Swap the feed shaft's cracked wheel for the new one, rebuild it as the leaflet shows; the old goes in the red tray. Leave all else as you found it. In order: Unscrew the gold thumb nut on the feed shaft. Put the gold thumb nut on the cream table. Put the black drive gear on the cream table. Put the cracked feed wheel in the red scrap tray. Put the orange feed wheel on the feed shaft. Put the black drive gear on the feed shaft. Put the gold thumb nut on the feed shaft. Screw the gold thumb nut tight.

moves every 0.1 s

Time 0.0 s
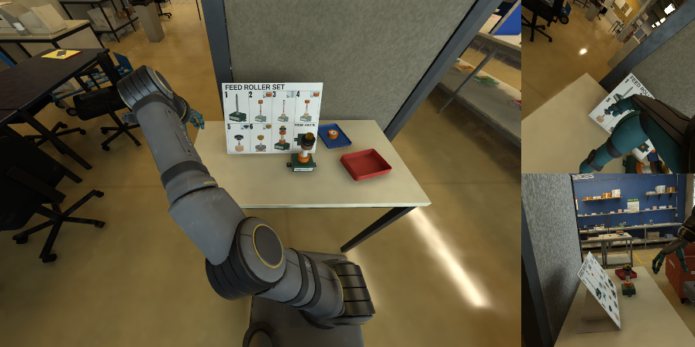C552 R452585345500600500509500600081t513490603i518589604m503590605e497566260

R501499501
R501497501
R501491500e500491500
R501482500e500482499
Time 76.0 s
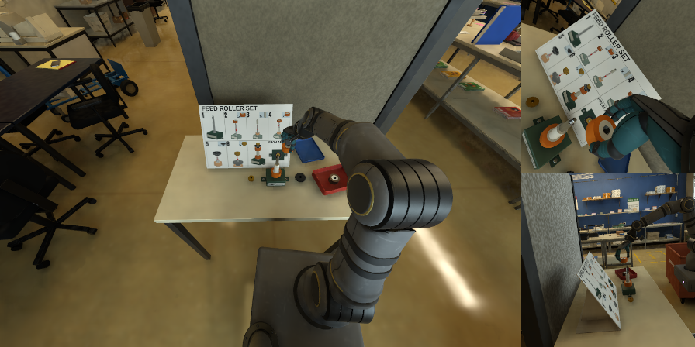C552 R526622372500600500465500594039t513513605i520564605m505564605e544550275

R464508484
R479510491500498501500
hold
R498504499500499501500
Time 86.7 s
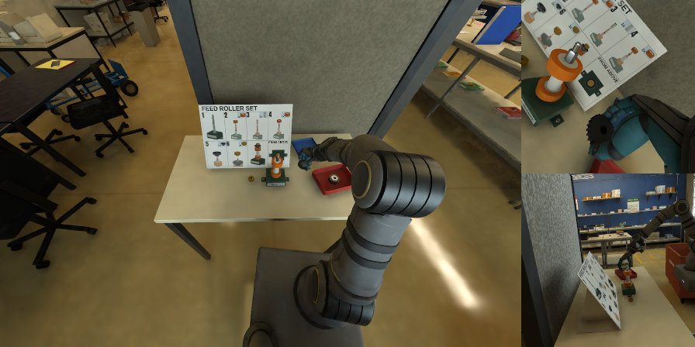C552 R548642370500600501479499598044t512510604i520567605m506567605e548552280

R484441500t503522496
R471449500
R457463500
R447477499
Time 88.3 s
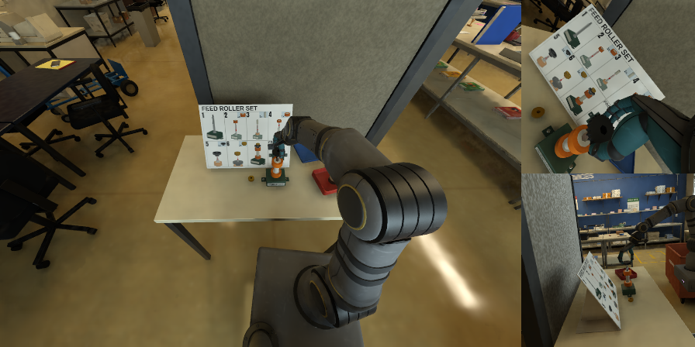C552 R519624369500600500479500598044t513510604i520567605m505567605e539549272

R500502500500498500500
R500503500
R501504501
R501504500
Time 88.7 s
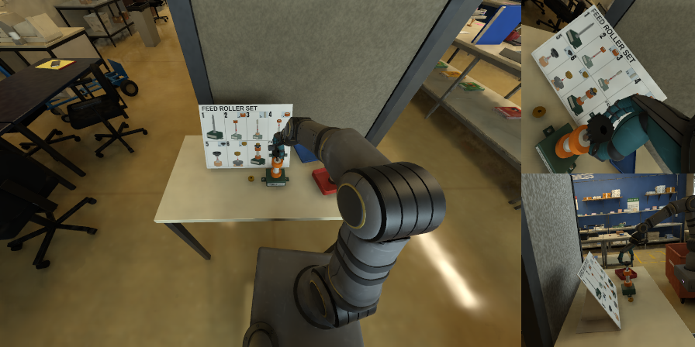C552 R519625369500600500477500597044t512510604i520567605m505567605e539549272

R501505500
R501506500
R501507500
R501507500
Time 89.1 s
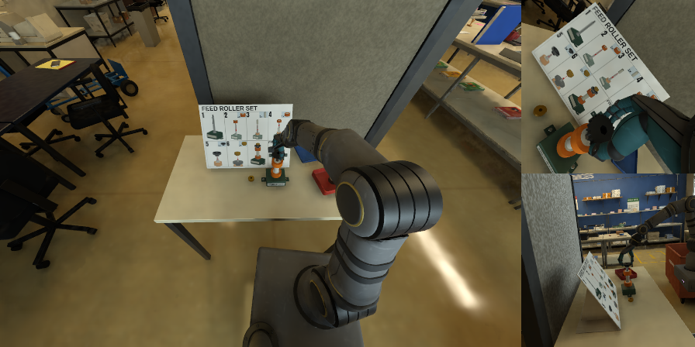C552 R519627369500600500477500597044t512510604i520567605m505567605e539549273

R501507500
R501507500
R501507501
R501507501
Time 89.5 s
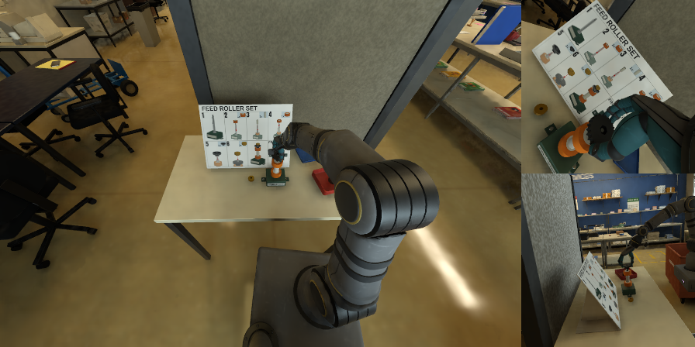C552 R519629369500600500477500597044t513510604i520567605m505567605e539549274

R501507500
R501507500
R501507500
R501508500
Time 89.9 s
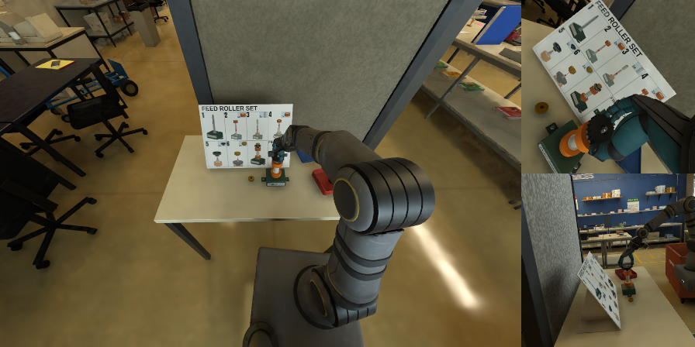C552 R519632369500600500477500597044t513510604i520567605m505567605e539550275

R501507500
R501506500
hold
hold
hold
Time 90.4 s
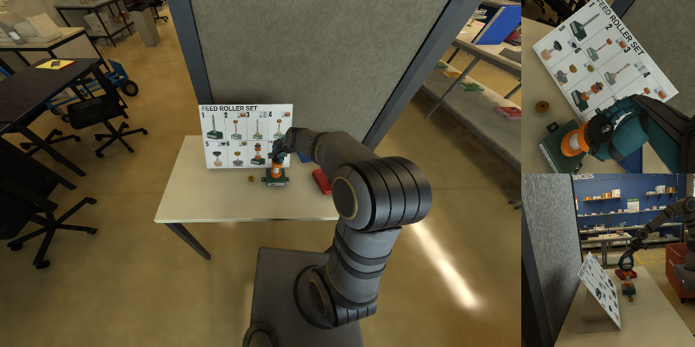C552 R519633369500600500477500597044t513510604i520567605m505567605e539550276

Rt501511499i499494499m500495499
R501500500t501500500i500499500m500499500
Rt500499500i500501500m500501500
R501499500t500498500i500502500m500501500
R501498500t499498500i500502500m500502500
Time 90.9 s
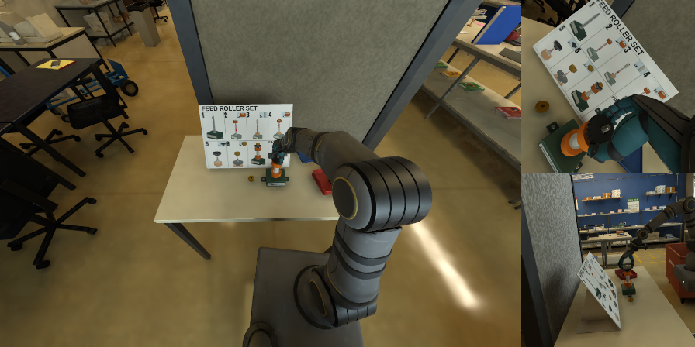C552 R519633369500600500477500597049t513508604i520570605m505569605e539550275

R500496500t500498500i500503500m500503500
R500486500t500493500i500508500m500509500
R499475500t500498500i500503500m500504500
R493467500500498500500t500497500i500503500m500503500
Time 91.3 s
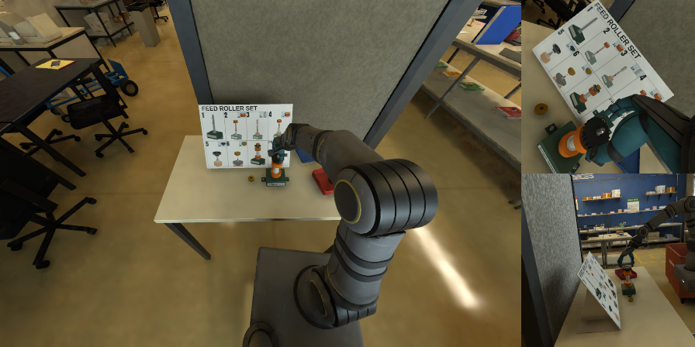C552 R519628369500600500477500597058t513504604i520575605m505575605e539549274

R484467498499496500500t500504500i500497500m501497500
R466479497499492500500i500499500m501498500
R451495495500489500500t500510500i500496500m500496500
R443510494500488500500t500504500i500496500m500496500
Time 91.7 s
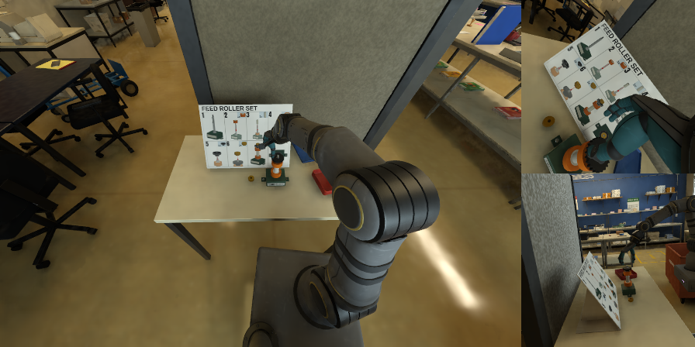C552 R510622368500600500470500595052t513508605i520573605m506573605e538549272

R444520494500488500500t500504500i500495500m500495500
R454529495500490501500i500495500m500496500
R466536496500492501500t500505500i500498500m500498500
R479540497t500501500i500498500m500498500
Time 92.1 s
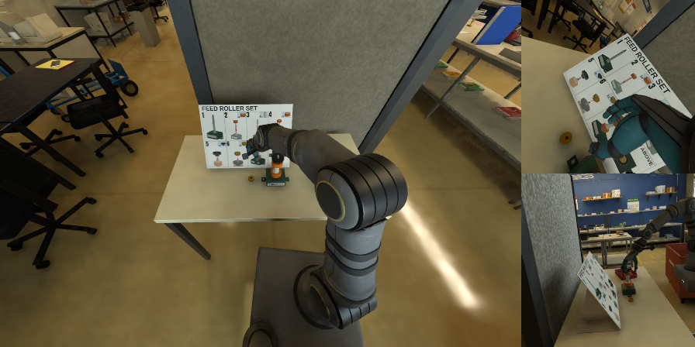C552 R493632366500600500458500591042t513513605i520568605m505568605e534551277

R489542498t500506499i500497499m500496499
R496542499500499500500t500498500i500499500m500499500
R499541500
R501540500
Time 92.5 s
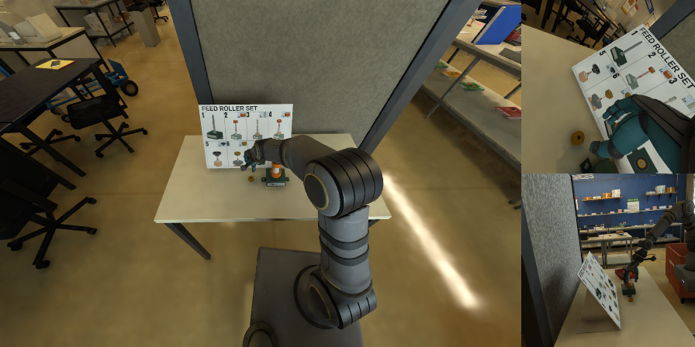C552 R491645366500600500457500590041t513513604i520566605m505566605e531555283

R501539500
R501535500
R501529500
R501519500
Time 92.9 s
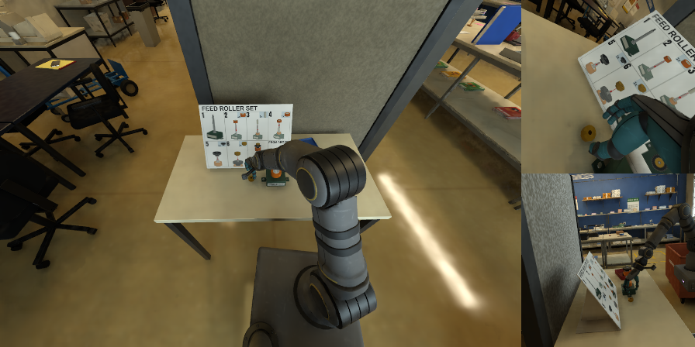C552 R491657366500600500457500590042t513512605i520567605m505566605e529558289

hold
hold
hold
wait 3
R499507504
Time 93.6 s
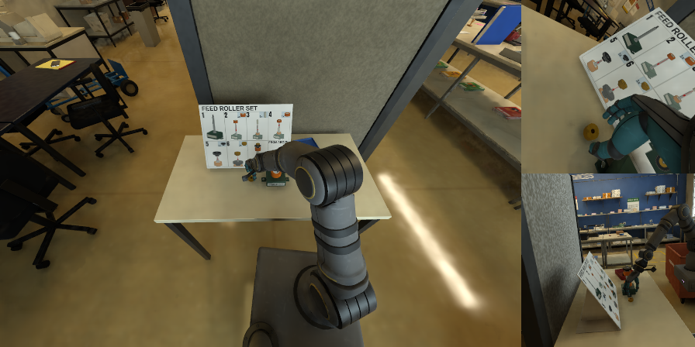C552 R491658366500600500457500590042t513512605i520567605m505566605e529559290

R497515508
R497522509
R498525507t500503500i500497500m500497500
R499523504t500504500i500498500m500498500
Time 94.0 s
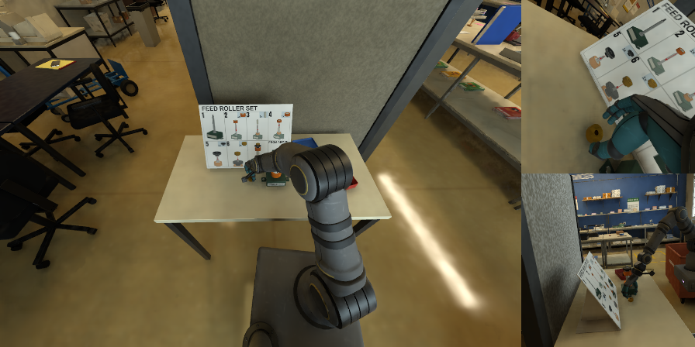C552 R490664368500600500457501590041t513512605i520566605m505566605e528563294

R500519501t500509499i500496499m500496499
R501512500t500504500i500496500m500496500
R501507500t500507500i500491500m500491500
Rt500503500i500491500m500491500
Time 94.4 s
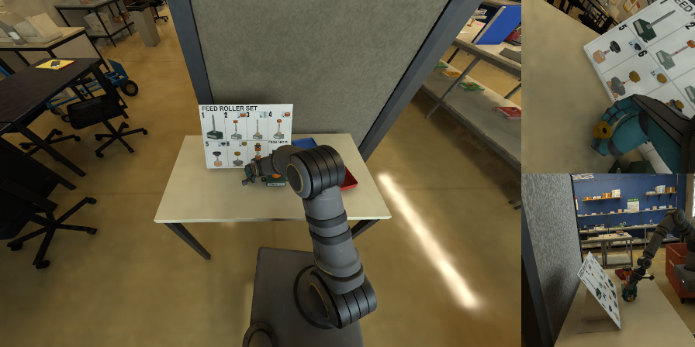C552 R490669368500600500457500590029t513519604i520561605m505561605e527566297

Rt500503500i500495500m500495500
Ri500499500m500499500
Rt501511497i499497499m500497498
Rt501518495i499493498m500493497
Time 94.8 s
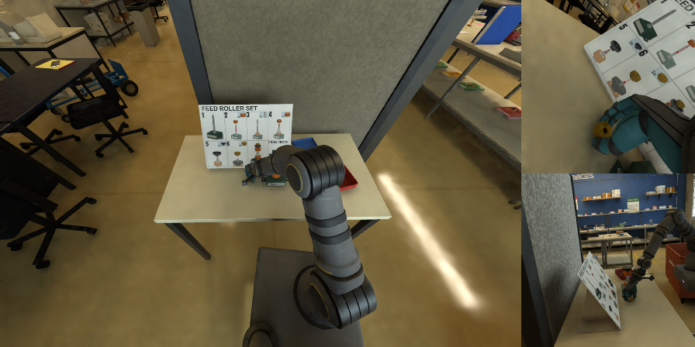C552 R490670368500600500457500590024t513520604i520556605m505557605e527566297

Rt502520494i499492498m499492497
Rt501519494i499491497m499490496
Ri499490497
hold
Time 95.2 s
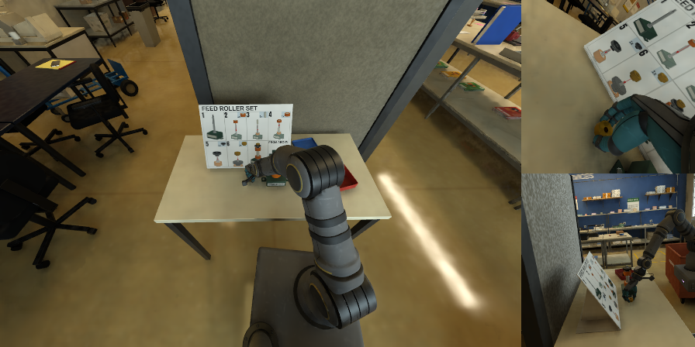C552 R490670368500600500457500590021t513523604i520555605m505557605e527566297

Ri498491498m500490497
R501495500500498500500
R501487500500493500500
R501476500500487500500
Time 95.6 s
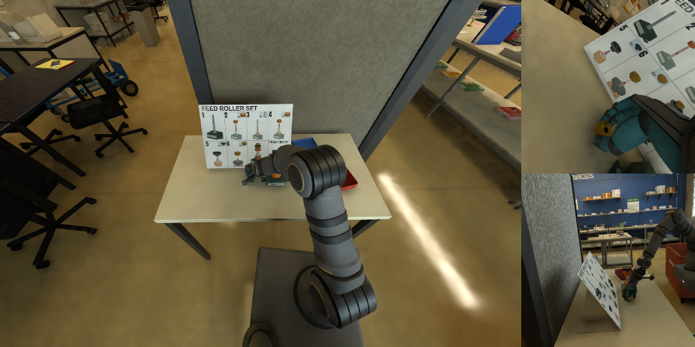C552 R490669368500600500455500589021t513523604i520555605m505557605e528566297

R501466500500482501500
R501458501500479501500
R501455501500477500500
R501453501500476500500
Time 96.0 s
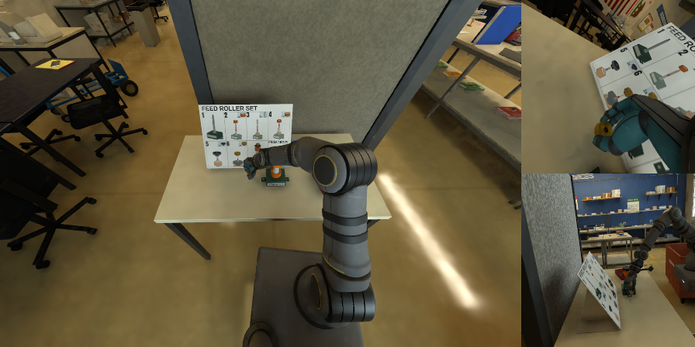C552 R489657368500600500437500578021t513523604i520555605m505557605e541563297

R501453500500475500500
R501453500500475501500
R501453500500475501500
R502454500500476501500
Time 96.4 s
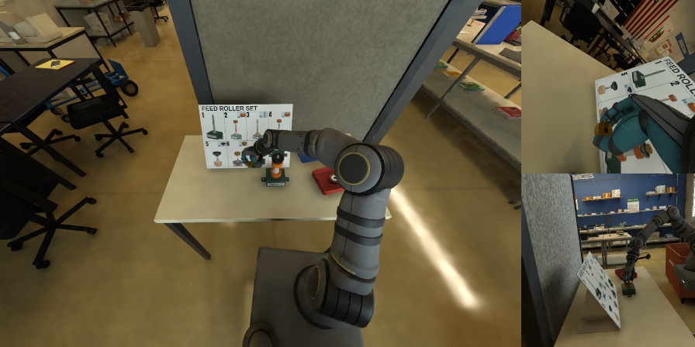C552 R490642368500600500418500557021t513523604i520555605m505557605e551562296

R502456500500476501500
R506460500499476500500t499518494i499491497e508505504
R510465500499475500500
R517472501499475500500
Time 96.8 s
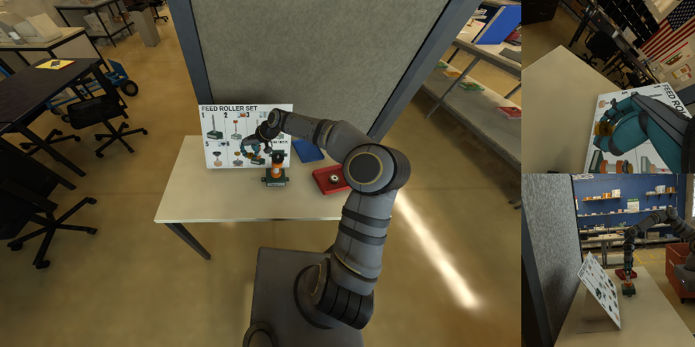C552 R491629368500600500406500533021t512523604i520555605m505557605e555564296

R524480501500476501500
R531488501500476501500
R536493500500476500500
R539496500500476500500
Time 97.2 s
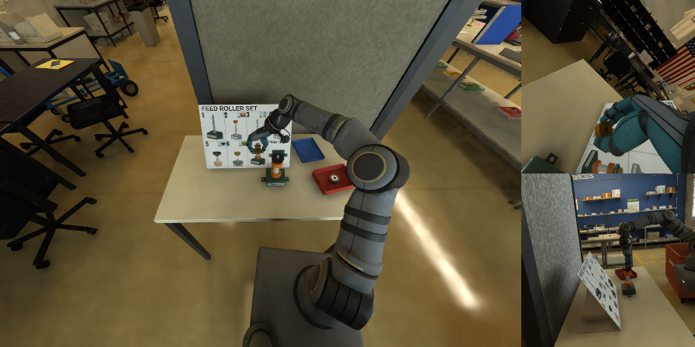C552 R499624369500600501400500506021t512523604i520555605m505557605e559568299

R540497500499476500500
R540498501499476500500
R539498501499477500500t502518495m500489496
R533502500500480500500
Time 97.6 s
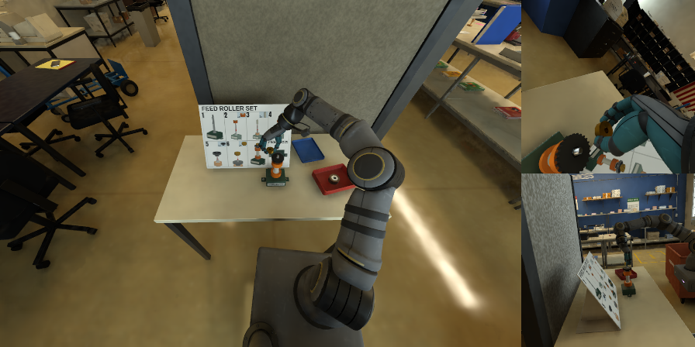C552 R512623369499600500402499479021t512523604i520555605m505557605e562573303

R524507500500486499500
R514510500500491499500
R507507500
hold
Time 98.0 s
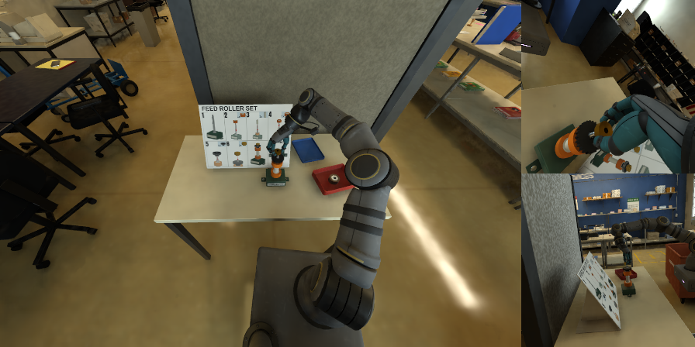C552 R518625369500600500406500467021t512522604i520555605m505557605e563577305

hold
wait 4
R501500499
R501500498
R502500497
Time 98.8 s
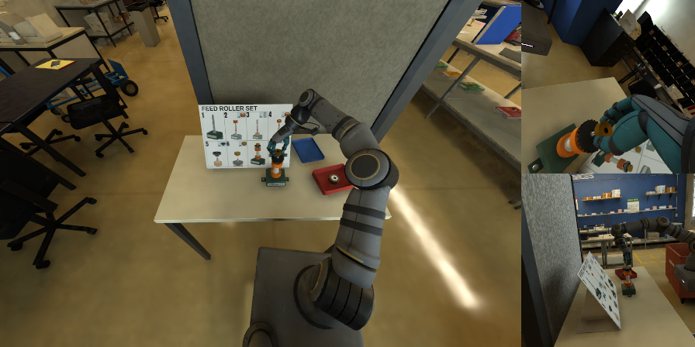C552 R519626369500600500406500466021t512522604i520555605m505557605e563577305

R501501498
R501502498
R501503499
R501503499
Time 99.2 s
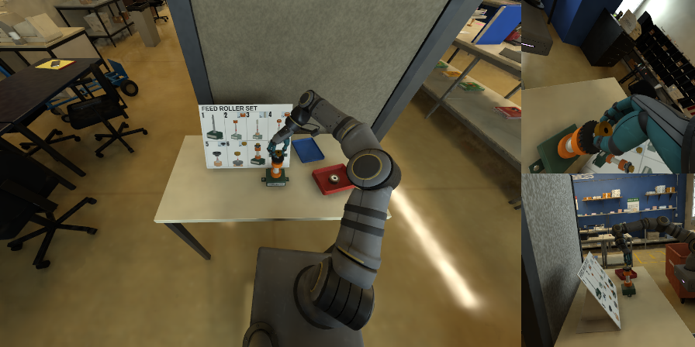C552 R519626368500600500406500466021t512522604i520555605m505557605e563576305

R501504500
R501505500
R501505500
R501505500
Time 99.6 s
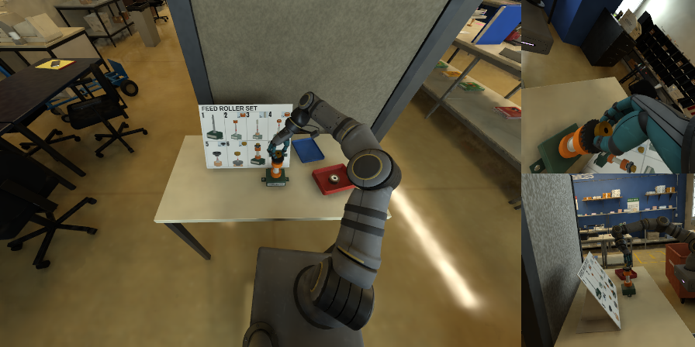C552 R519628368500600500406500466021t512522604i520555605m505557605e564577305

R501506500t503519494
R501505500
R501499500
hold
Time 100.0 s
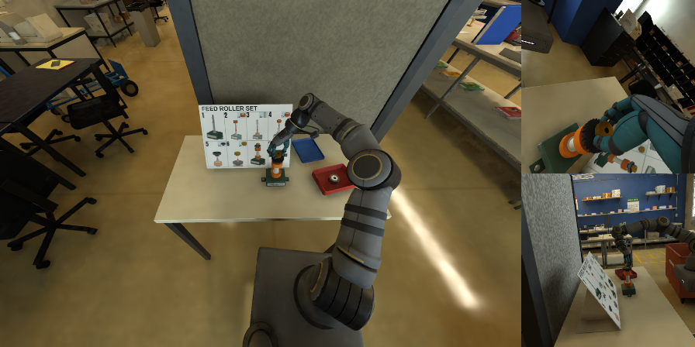C552 R519629368500600500406500466021t512522604i520554605m505557605e564577305

hold
hold
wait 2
R500500501500509500500
R499500502500519500500
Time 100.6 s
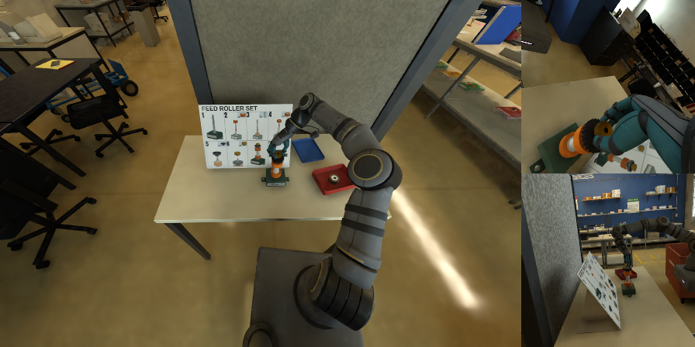C552 R519628368500600500405500470021t513522604i520555605m505557605e564577305

R499500502500538500500
R499500502500555500500
R500500501500567500500
R500500501500572501500
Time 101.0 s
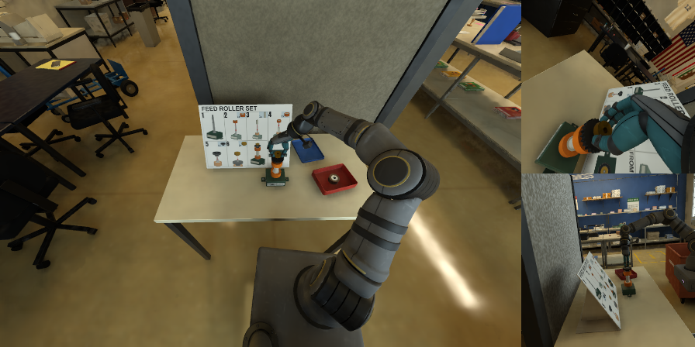C552 R518628369501600500404501529021t515522604i520555605m505556605e566565294

R500501501500574500500
R501502501500573500500t499520494
R501501501501567500500
R501500500501560500500
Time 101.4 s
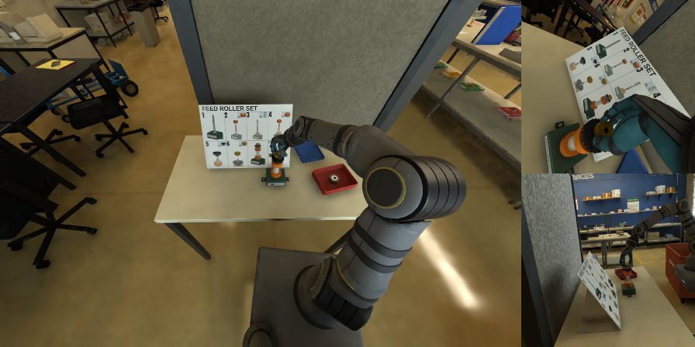C552 R519629369501600498454502589021t513522604i520554605m505556605e553552279

R501500500501554500500
R501500500501552500500
R501500501501552500500
R501500501501556499500
